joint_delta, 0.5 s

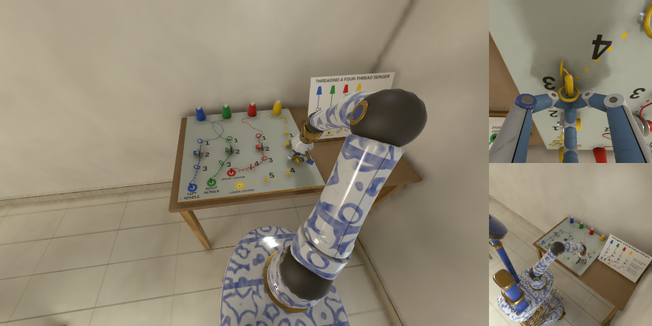R joints 38 29 21 108 -7 30 -80, 537 -156 799, 27 2 -96, 42 90 14, 0, tips 0 -8 133, 7 4 133, -6 4 132. Torso joints 408. Base. Head -6 51. Camera 15 142 1426, 62 -7 -78, -11 -99 0

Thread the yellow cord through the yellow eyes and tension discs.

R502502501500499501497500t500502499i497498498m502499498 B500500500 E501500
